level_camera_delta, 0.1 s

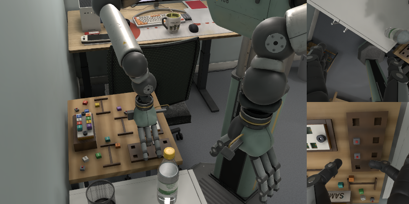R -25 761 796, 0 100 0, 27 0 -96, 55, tips 0 -44 143, 23 103 129, 0 29 131, -23 102 129. L 200 535 458, 0 100 0, -65 0 76, 126, tips 0 76 145, 23 -74 147, 0 -74 147, -23 -74 147. Camera 1629, 0 60 80, 100 -1 0

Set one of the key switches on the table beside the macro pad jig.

R500500500500500500483t500510487i500500500m500490499r500500500 L500500500
